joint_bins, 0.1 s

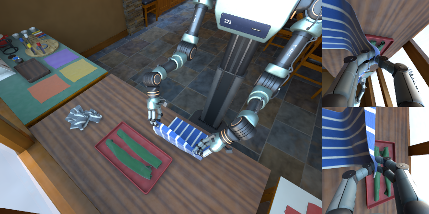R joints 23 -2 73 24 -72 -8, 638 -125 1013, 40 42 -82, 90 0 44, 0, tips 0 -4 143, 12 7 145, -12 5 145. L joints 24 -2 73 24 -72 -168, 640 121 1014, 39 -43 -81, 91 32 27, 0, tips 0 3 143, 12 -3 145, -12 -4 145. Torso joints 931. Base. Camera 979 168 1724, -49 -38 -78, -61 79 0

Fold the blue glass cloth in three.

128 128 128 128 128 128 0 128 128 128 128 128 128 128 128 128 128 128 128 128 128 128 0 128 128 128 128 128 128 128 128 128 123 128 128 128
